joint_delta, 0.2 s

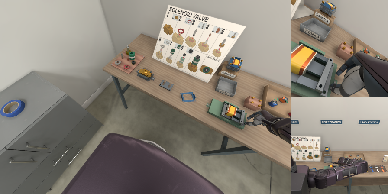R joints 85 70 -112 108 44 -42 76, 497 -292 732, 1 14 -99, 98 -19 -2, 12, tips 13 22 104, 13 56 105, 5 37 62, -8 34 55, -18 33 50. Torso joints 531. Base. Camera 107 32 1235, 42 26 -87, 53 -85 0

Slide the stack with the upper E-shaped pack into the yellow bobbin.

R495494502508490510491503t500498500i500502500m500501501r500500500l501500501 B500500500
